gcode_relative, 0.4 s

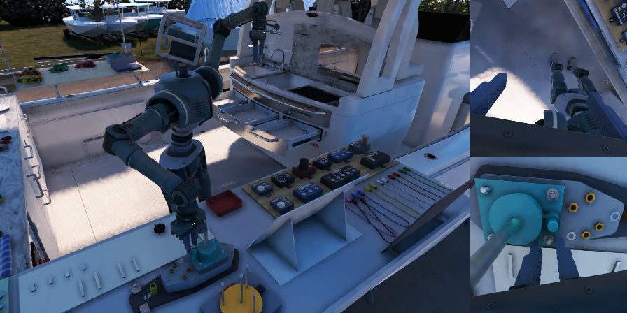R 326 -619 107, 0 0 -100, -37 -93 0, 20. L 312 276 536, 0 0 -100, 0 -100 0, 110. Base. Camera 689 -1257 865, -27 82 -51, 95 31 0

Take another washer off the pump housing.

T1 G91 G1 X-0.6 Y0.3 Z-19.8
